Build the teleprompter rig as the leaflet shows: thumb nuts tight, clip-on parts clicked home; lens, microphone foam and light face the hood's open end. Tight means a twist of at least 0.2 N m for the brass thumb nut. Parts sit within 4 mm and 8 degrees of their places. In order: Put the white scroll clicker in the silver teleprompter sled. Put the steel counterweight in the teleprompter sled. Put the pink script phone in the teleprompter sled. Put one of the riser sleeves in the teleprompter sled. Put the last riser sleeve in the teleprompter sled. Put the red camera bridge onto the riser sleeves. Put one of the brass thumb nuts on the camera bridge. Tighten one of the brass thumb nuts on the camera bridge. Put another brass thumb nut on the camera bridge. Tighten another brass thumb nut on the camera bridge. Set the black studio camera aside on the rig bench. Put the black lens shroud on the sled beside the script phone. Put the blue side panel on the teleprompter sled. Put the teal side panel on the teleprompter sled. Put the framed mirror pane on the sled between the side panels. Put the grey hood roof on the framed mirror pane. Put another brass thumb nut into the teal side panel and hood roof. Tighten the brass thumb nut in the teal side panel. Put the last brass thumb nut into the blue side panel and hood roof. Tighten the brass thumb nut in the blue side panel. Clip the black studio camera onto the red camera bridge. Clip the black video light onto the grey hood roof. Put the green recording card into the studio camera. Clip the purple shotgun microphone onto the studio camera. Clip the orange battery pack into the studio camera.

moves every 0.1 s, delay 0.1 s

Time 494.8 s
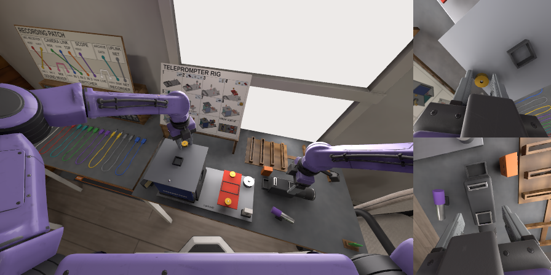C551 R588654314500600499524501597076e617536267 L475629345500600500419500442037e412543298 E500552

L500499500500426500500e519477494
L500499500500426500500
L500500500499426500500
L500500500499425500500e524478492
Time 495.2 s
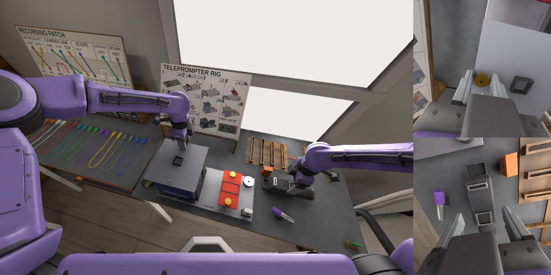C551 R588654314500600499524501597076e617536267 L475629345500600500488500401037e418535296 E500552

L499500500499425500500
L499500500500425500500
L499499500500426501500e529481490
L500499500500426500500
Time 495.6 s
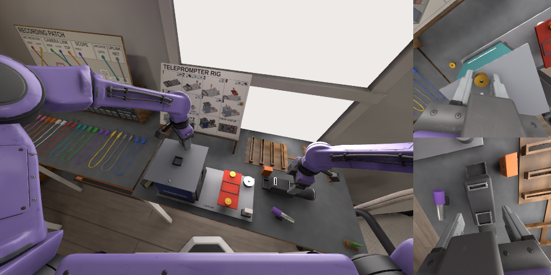C551 R588654314500600499524501597076e617536267 L475629344501600500566500425037e427528293 E500552

L500499500499426500500
L500500500499426500500
L499500500499426500500
L500500501500426500500e533490489
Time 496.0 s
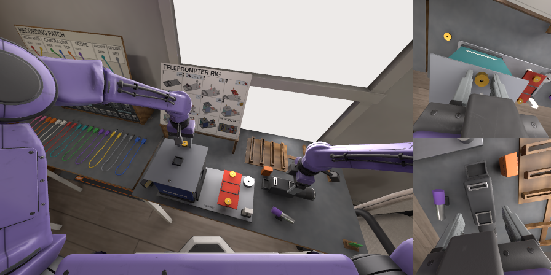C551 R588654314500600499524501597076e617536267 L475629344501600500600499498037e437523290 E500552

L500500501500426500500
L500500500500429500500
L499499500500449500500
L499500500500471500500
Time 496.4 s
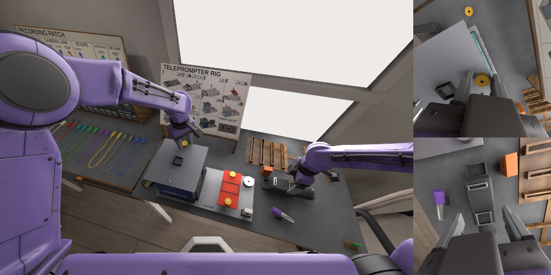C551 R588654314500600499524501597076e617536267 L475629345501600500569500572037e448520286 E500552

hold
L500500500500497500463
L500500500
hold
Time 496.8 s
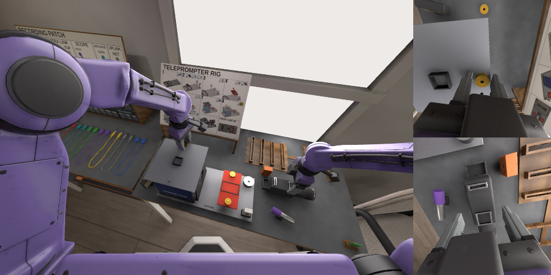C551 R588654314500600499524501597076e617536267 L475629345501600500548500588026e451519285 E500552

hold
L500500500500504500500
L500500500500524500500
L500500500500546500500e478503508
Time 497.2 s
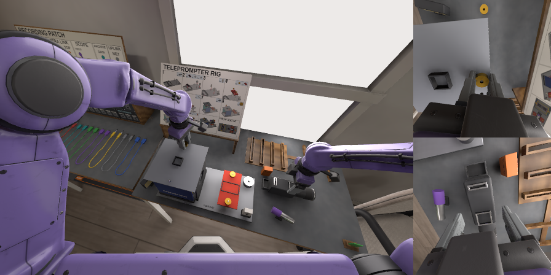C551 R588654314500600499524501597076e617536267 L475629345501600500550500587025e451519285 E500552

L500500500500564500500
L500500500500571500500
L500500499500574500500
L500499499500574500500e464512512
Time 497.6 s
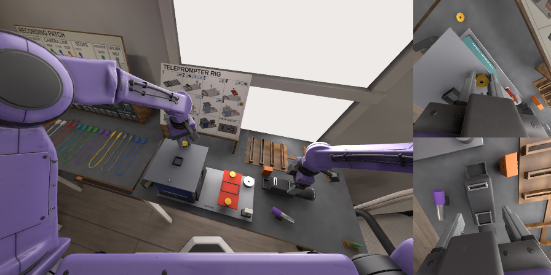C551 R588654314500600499524501597076e617536267 L475629345500600500593500536025e444521288 E500552

L500499499500574499500
L500499500500574499500
L500499500500574499500
L500499500500574499500
